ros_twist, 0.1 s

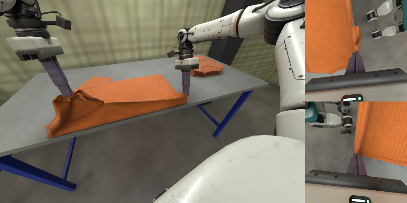R 427 -423 874, -36 8 -93, 91 -21 -37, 4. L 552 65 980, -16 3 -99, -96 22 16, 3. Base. Head -31 41. Camera 142 -44 1194, 64 -39 -66, -52 -86 0

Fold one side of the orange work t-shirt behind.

right_twist: {linear: {x: 0.000, y: 0.000, z: 0.000}, angular: {x: 0.00, y: 0.00, z: 0.00}}
right_gripper: {position: 0.005}
left_twist: {linear: {x: 0.006, y: 0.007, z: -0.001}, angular: {x: 0.00, y: 0.00, z: 0.00}}
left_gripper: {position: 0.004}
cmd_vel: {linear: {x: 0.000, y: 0.000}, angular: {z: 0.00}}
head: {pan: 0.00, tilt: 0.00}
